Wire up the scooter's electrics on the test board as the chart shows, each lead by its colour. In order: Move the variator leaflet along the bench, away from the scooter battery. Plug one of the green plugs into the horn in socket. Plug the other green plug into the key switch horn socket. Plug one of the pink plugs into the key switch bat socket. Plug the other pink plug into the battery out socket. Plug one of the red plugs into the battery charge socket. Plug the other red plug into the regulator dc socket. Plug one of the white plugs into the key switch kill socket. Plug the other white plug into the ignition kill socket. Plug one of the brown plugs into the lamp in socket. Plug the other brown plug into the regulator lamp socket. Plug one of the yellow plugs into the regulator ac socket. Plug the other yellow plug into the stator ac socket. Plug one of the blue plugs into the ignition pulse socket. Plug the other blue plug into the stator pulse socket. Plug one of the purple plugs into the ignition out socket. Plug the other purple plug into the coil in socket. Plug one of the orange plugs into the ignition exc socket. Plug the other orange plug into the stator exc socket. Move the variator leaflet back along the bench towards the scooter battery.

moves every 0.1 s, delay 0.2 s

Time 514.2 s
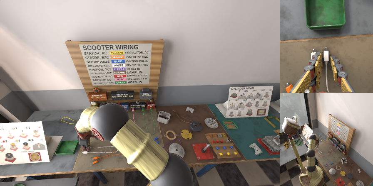C540 R404709339480598498496501600019e481569298

hold
hold
hold
hold
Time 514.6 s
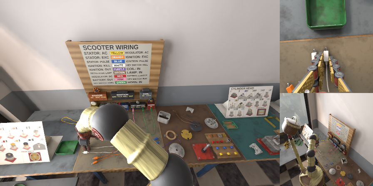C540 R404709339480598499496501600012e481569298

hold
hold
hold
R502499501
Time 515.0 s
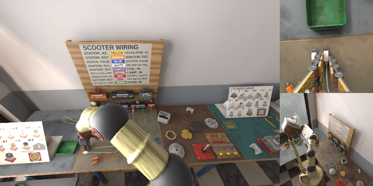C540 R404709339480598499496501600011e481569298

R502494501
R503482500
R504469499500501500500
R511456498500503500500
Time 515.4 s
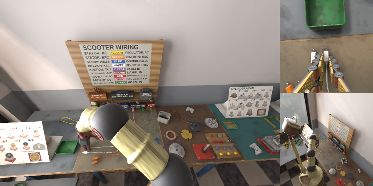C540 R405707339480598499496500600011e483568297

R518452498500506500500
R526449498500509500500
R532451498500512499500
R537452498500513499500
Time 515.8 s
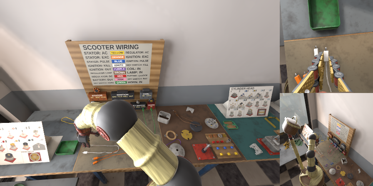C540 R409692339479598501502500600011e493557291

R538452498500514499500
R539452498499514499500
R538451497499514499500
R537451497500512499500
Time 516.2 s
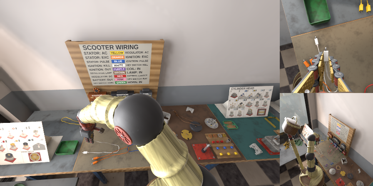C540 R423674338479598505520499598011e509545282

R536450497500512499500
R535449496500510499500
R533448496499510499500
R533447496499509499500
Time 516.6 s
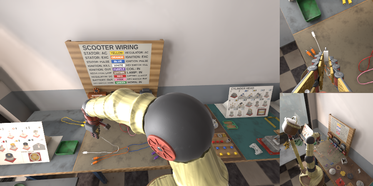C540 R437655338480598508536500593011e524538272

R533447496500509499500
R533447495500509499500
R532447495500510499500
R530446496500510500500
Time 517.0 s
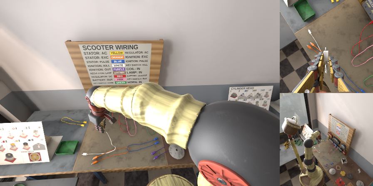C540 R450635336482598510547500588011e538534262

R528446497500510500500
R524444497499509499500
R518442498499509499500
R512440499500510499500
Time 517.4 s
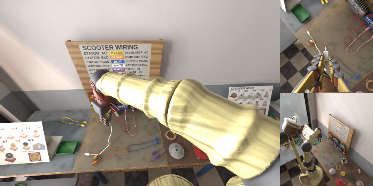C540 R462611335483598513560500580011e547532253

R508439500500510499500
R506438500500510500500
R506440500500510500500
R506445500500509500500
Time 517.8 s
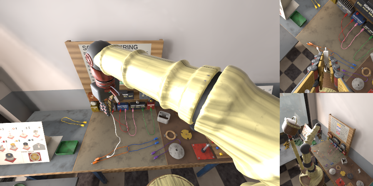C540 R465591335485598514568499573011e549531251

R505453500500508500500
R503466500500506500500
R503477500
R502488499
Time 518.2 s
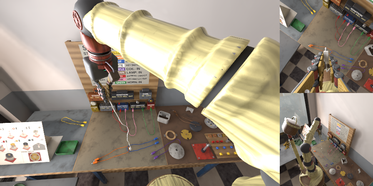C540 R467571335487598516577500564011e547530253

R502494499500501500500
hold
R502499499
hold
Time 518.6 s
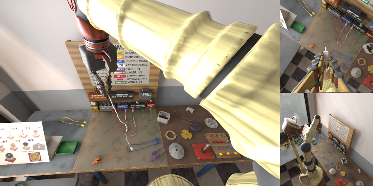C540 R467567335488598516578499562011e546530254

hold
hold
hold
hold
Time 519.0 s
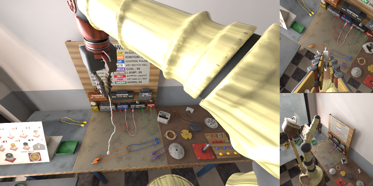C540 R467567335488598516578499562011e546530254

R497498502
R490498507500501500500
R480499515500502500500
R471500521500504500500
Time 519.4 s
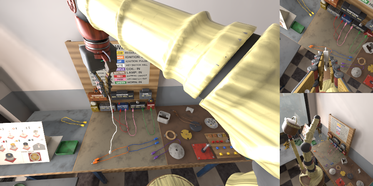C540 R466567336488598516578499562011e544530255

R463501527500505500500
R458502530500505501500
R457506531501505501500
R459512530501505501500
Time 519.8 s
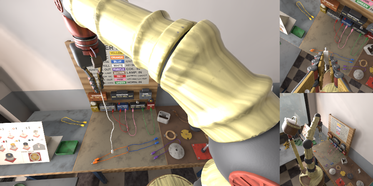C540 R451568346489598516582499557011e531532268

R464522526501505501500
R468531523501505501500
R474539519501506501500
R480545515501506501500
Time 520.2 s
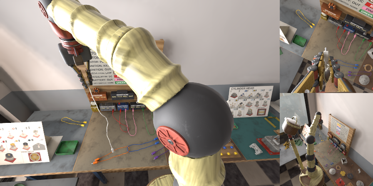C540 R437575356491598517586499552011e518536278

R491549512501506501500
R500550510501505501500
R513548511501505501500
R522546513501505501500
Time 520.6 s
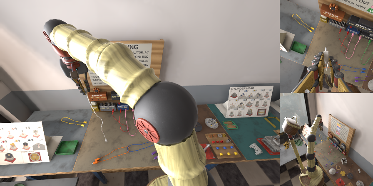C540 R430593362492598518589499545011e515538281

R530544515500506501500
R535543516500506500500
R537542516500506500500
R538541516501505500500
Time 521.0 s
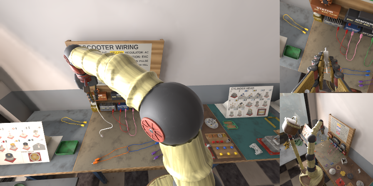C540 R437612368492598519593500538011e519538282

R538541516501505500500
R538541516501506500500
R537541516501506500500
R537541516500506499500
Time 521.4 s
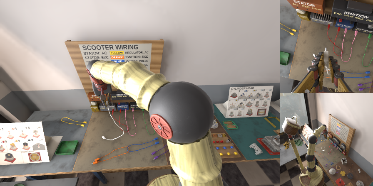C540 R452630375493598520595500531011e522539283

R537541516500505499500
R537541517501505500500
R538541516501506500500
R538541516501506500500
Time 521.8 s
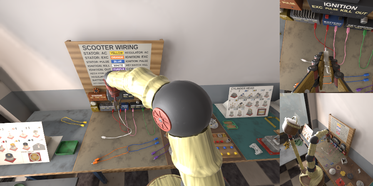C540 R466647382495598520597500524011e524541288

R537541516501506500500
R537541516501505500500
R537541516501505500500
R536541516500505499500
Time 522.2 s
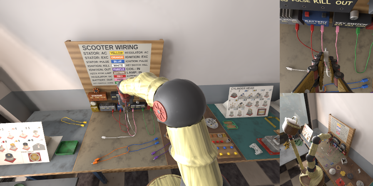C540 R480664389496598521599500516011e525545295

R532538518500505499500
R527534520501505500500
R520527522
R513521522501502500500
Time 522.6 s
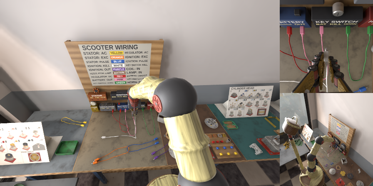C540 R493681397498598521600500509011e525551305

R505514522
R501510520
R500505515
R501503509
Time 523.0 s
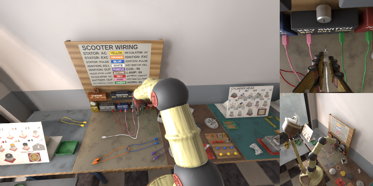C541 R497690405499598522600500506011e524557314

R501500503
hold
hold
hold
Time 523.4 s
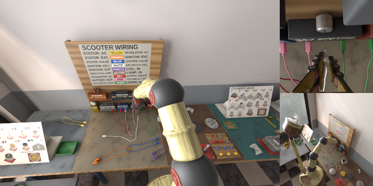C541 R497691409499598522600500506011e524558315

R501499504
R501499508500499500500
R501499510
R501498509500499500500
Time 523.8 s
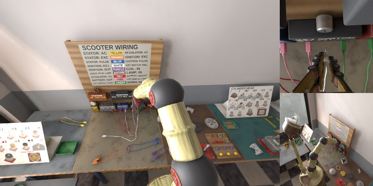C540 R497691410499598522600500507011e524559317

R501498509501499500500
R501498511
R500499513502500500500
R500499516503500501500
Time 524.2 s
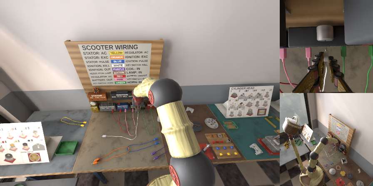C541 R497691414499598522600499508011e523561319

R500499520504500501500
R500499522
R500499520
R500499517
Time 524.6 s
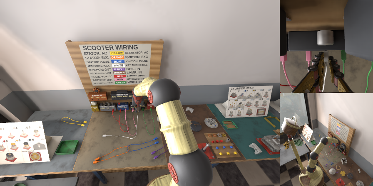C540 R496691419498598522600500508011e523563325

R500499508504501500500
R501498499502501500500
R501498497
R501498497
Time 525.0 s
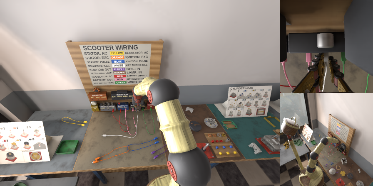C540 R496691418499598521600499508011e523562324

hold
hold
R501498501
R501498504500500500512
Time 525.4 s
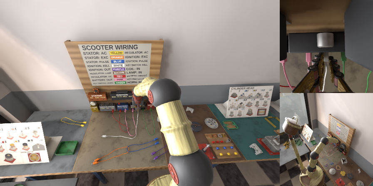C541 R496691416499598522600499508011e523561320

R501498505
hold
hold
hold
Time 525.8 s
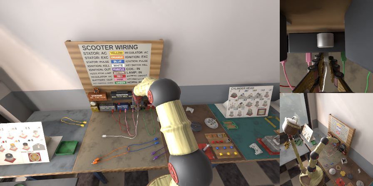C540 R496691417499598521600499508011e523562322

hold
hold
hold
R501497503
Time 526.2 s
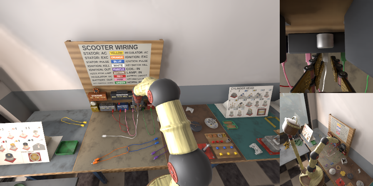C540 R496692417499598521600499508023e523562322

R501495502
R501491499
R501485492
R501478483
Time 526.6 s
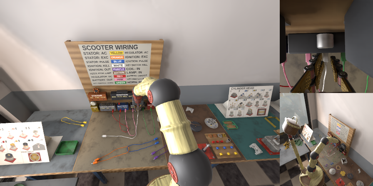C540 R497691416499598521600499508023e523562321

R499477472501498501500
R496478468500496500500
R489484469499492500500
R483490472499488500500
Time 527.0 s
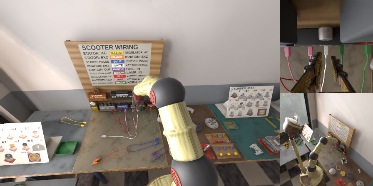C541 R496684409498597523600500510023e525554311

R476496476499484500500
R473499479499481500500
R471502481499480500500
R471502482499480500500
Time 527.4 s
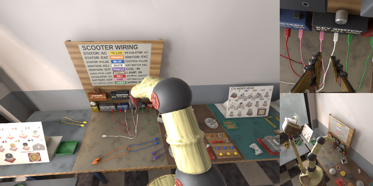C540 R488681398495598521596499527023e523551305

R470501481499480500500
R470501481499480500500
R470501481499480500500
R471502481499480501500
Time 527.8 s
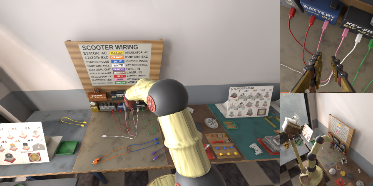C540 R476682391490598518585499553023e520551303

R471502481499480501500
R471502480499480500500
R470501481499480500500
R470501481499480500500
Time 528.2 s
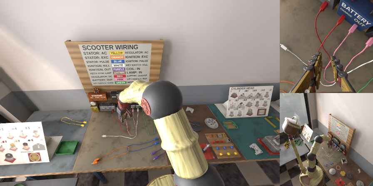C540 R463684383486598513564499576023e516552302

R471501481499480500500
R471501481500480500500
R471501481500480500500
R471502481500480500500
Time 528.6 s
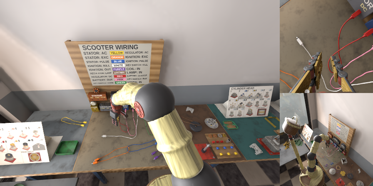C540 R452685376484598508544500590023e511553302

R471502481499480500500
R471501481499480500500
R474500483500482500500
R479501486500485500500
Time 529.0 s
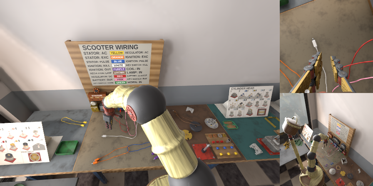C540 R440686369483599503518500598023e505556302

R485499489500490501500
R491499493499494501500
R497498496500497501500
Re494501506
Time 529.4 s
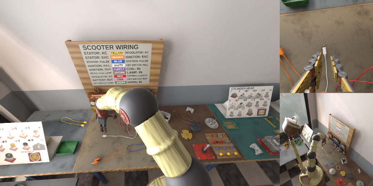C540 R432687364483599500499499600023e502557301

hold
hold
hold
R501505499500499500500
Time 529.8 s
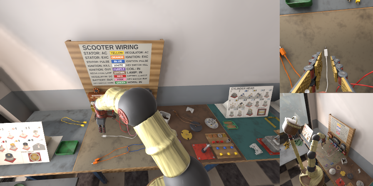C540 R431687363483599500497500600023e501557301

R502514499
R503527498500498500500
R503535499500498500500
R503537498500498500500
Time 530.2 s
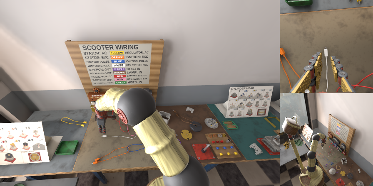C540 R431691363483599500496500600023e500559303

R502532499
R502525498
R502518499
R501511500
